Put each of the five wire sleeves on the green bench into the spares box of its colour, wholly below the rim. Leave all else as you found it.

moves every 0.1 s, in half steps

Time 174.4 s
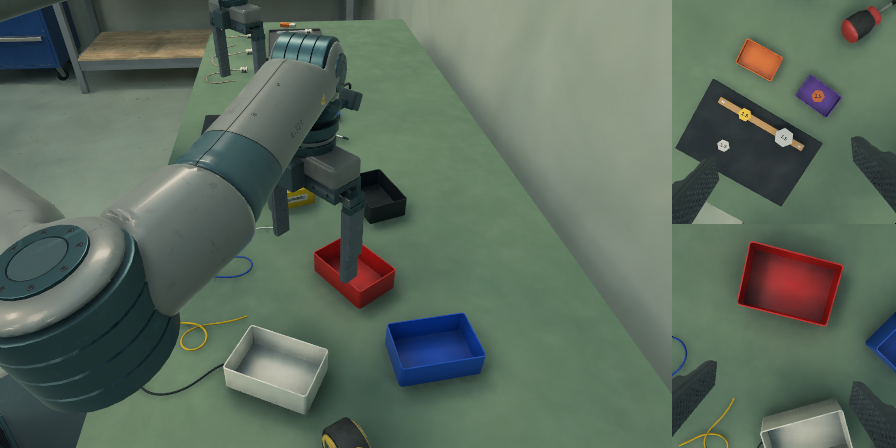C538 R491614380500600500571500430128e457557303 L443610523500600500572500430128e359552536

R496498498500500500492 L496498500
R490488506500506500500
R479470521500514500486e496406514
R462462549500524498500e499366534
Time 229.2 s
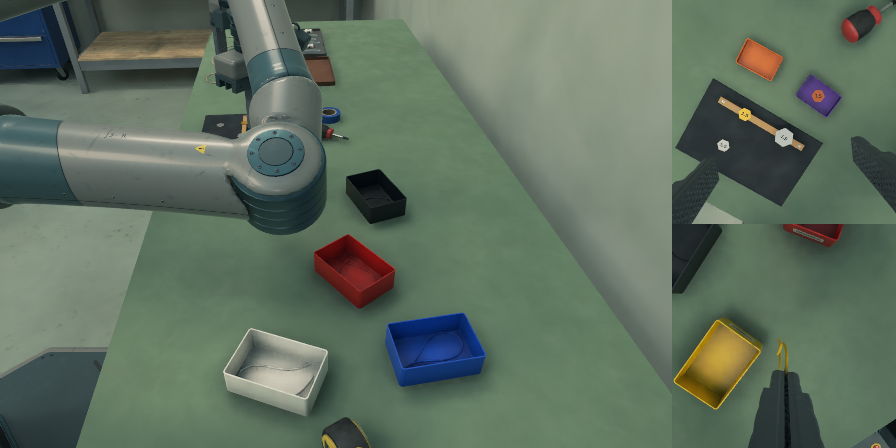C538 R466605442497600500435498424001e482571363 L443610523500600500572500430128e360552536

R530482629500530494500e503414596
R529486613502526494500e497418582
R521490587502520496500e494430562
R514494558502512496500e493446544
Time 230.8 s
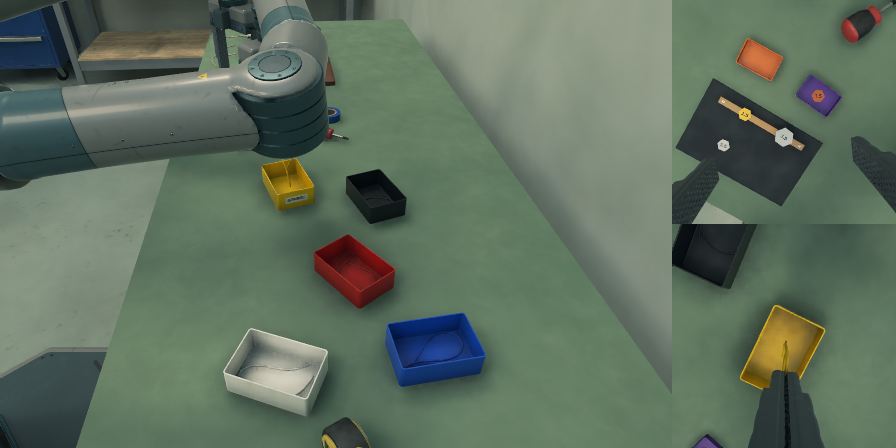C538 R472611463500600500423500436001e482556380 L443610523500600500572500430128e360552536

R526586509500506500500
R534584505500508498500
R522582495500510498500
R500582484500510498500
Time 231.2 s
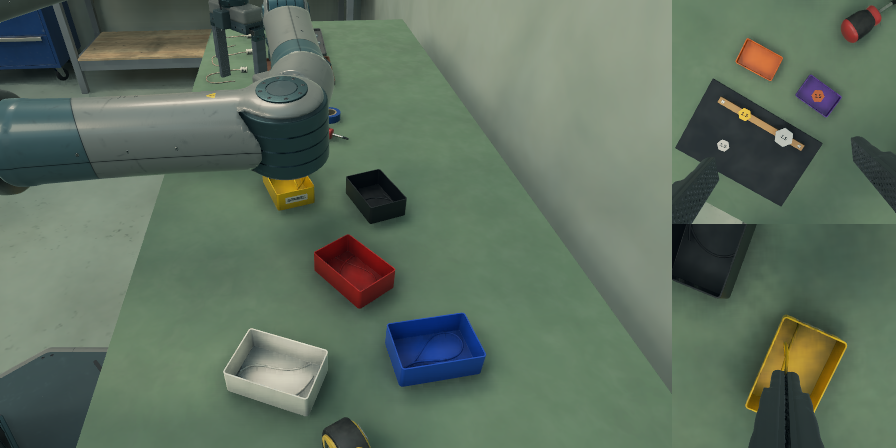C538 R477625464500600500420500440001e482564380 L443610523500600500572500430128e360552536

R482584485500510500500e500540488
R474584493e500536494
R474574503502506500500
R480562507
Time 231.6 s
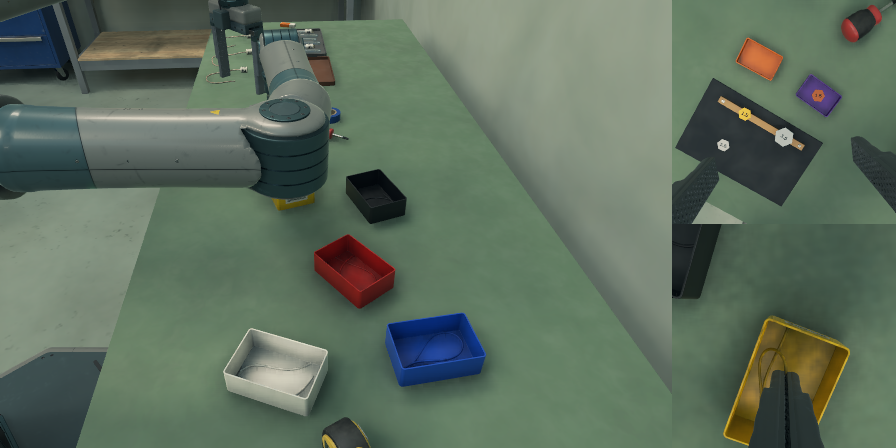C538 R474637462500600500418500443001e482570378 L443610523500600500572500430128e360552536

R486536508
R492518504
hold
hold
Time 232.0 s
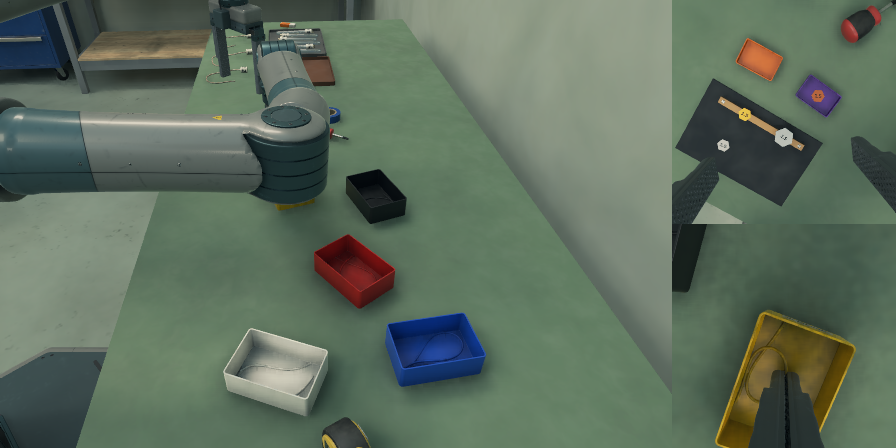C538 R473642463500600501417500444001e482572379 L443610523500600500572500430128e360552536

hold
R498498500500500500521
hold
hold
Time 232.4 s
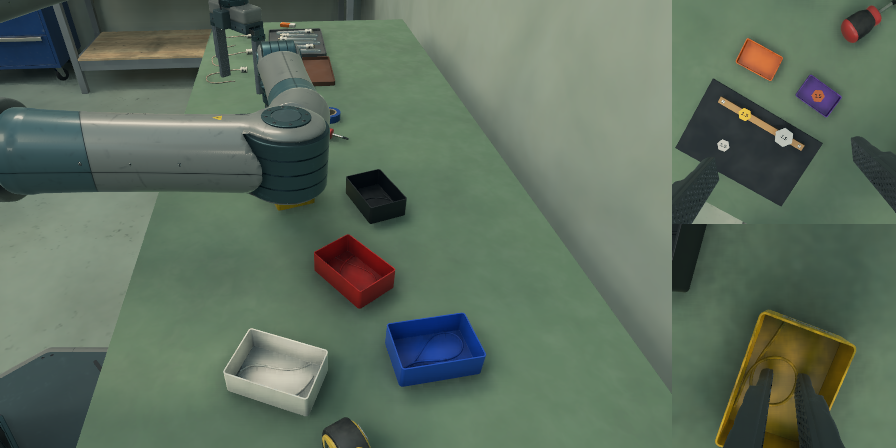C538 R473642463500600501417500444022e482572379 L443610523500600500572500430128e360552536

hold
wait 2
R498470498
R498440498498500498516
R498402498
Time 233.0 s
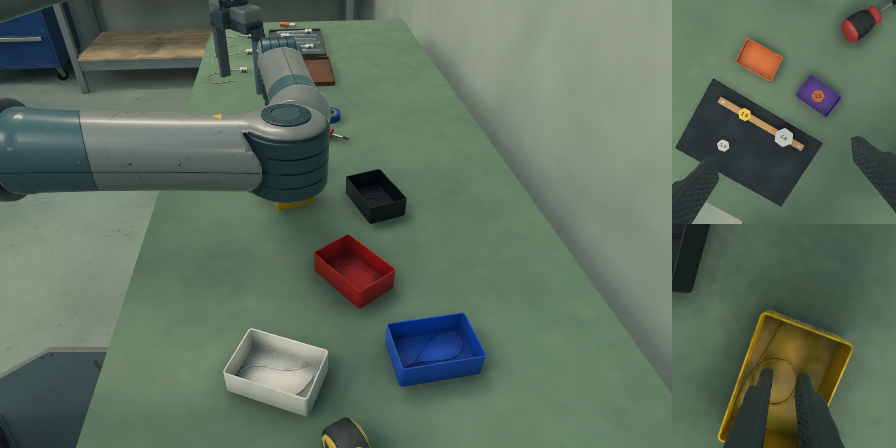C538 R473639463500600501417500444027e482571378 L443610523500600500572500430128e360552536

R496382500498498498537
R496372500
R496380500500500500511e498442512
R498400500
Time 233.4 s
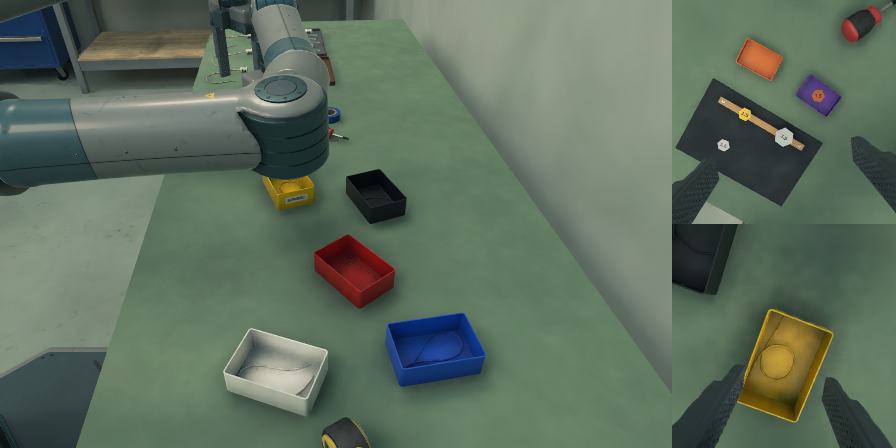C538 R473620463501600500418501443075e482562379 L443610523500600500572500430128e360552536

R498424500
R496454500
hold
hold
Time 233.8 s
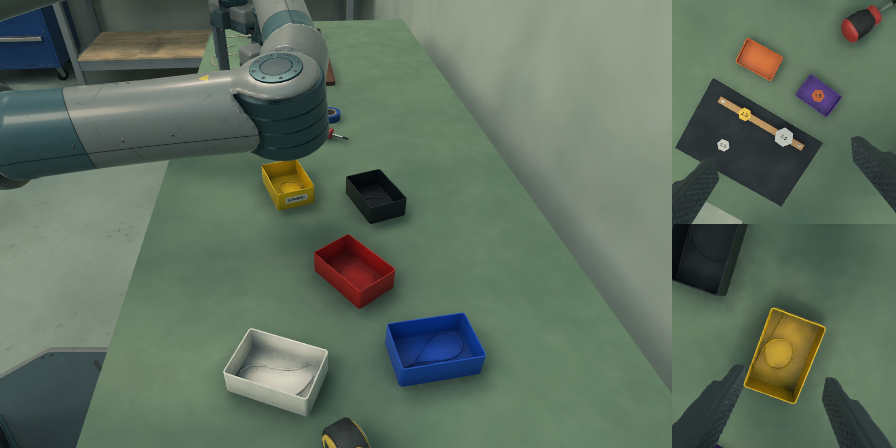C538 R473611463500600500417501444075e482557380 L443610523500600500572500430128e360551536

hold
hold
hold
hold
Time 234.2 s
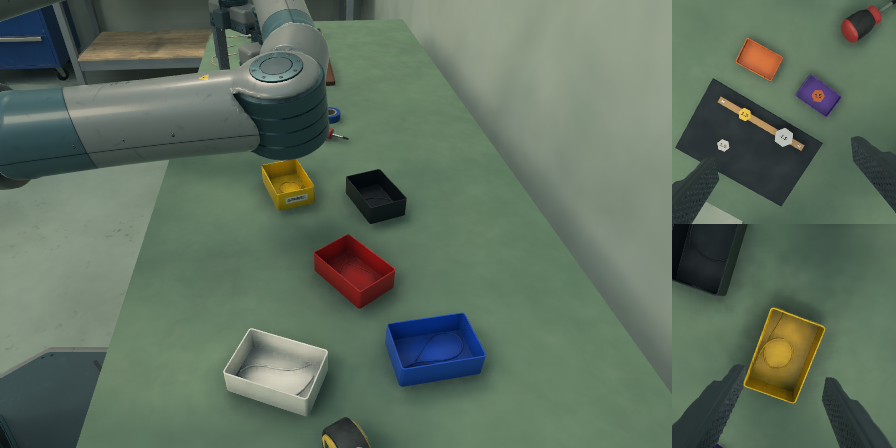C538 R473611463500600500417500444075e482557380 L443610523500600500572500430128e360551536

hold
hold
hold
hold
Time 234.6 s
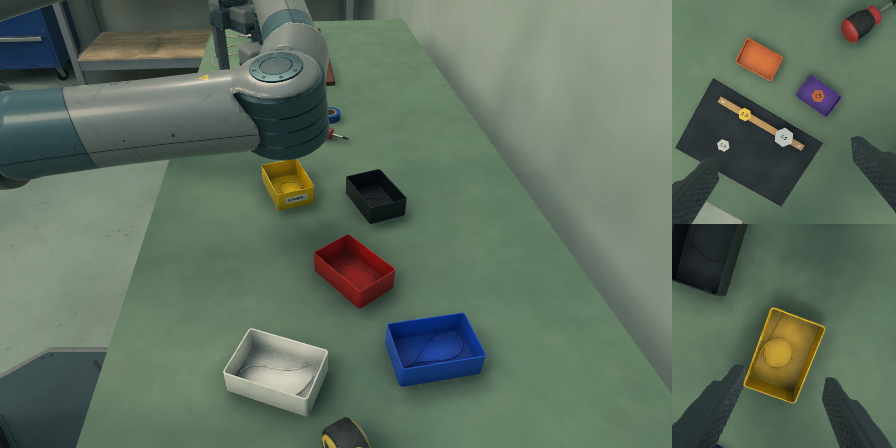C538 R473611463500600500417500444075e482557380 L443610523500600500572500430128e360551536

done
